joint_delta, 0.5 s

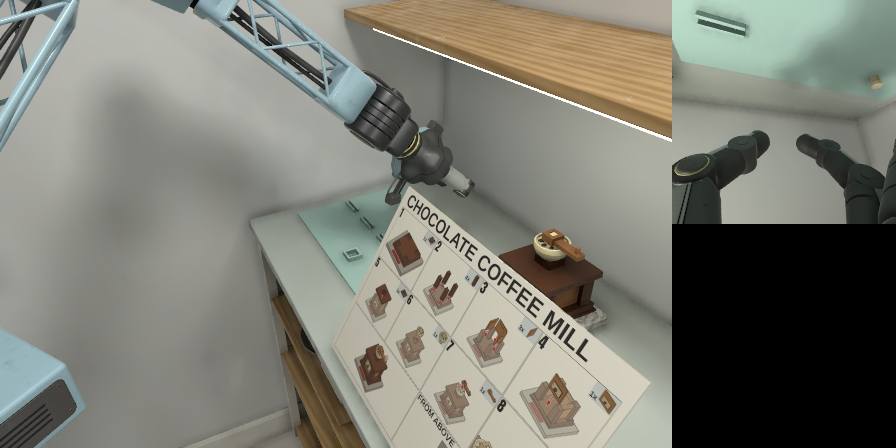R joints -3 46 -36 100 -69 -24 -4, 873 -324 942, 67 -21 -71, 36 93 6, 28, tips 0 -28 175, 30 122 160, 0 24 177, -30 124 157. Torso joints 473. Base. Camera -17 -640 1438, 71 47 -52, 51 -85 -8

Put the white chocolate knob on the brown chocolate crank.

R470544533457512500478503t500499501i500504496m500502501r500500499 B500500500
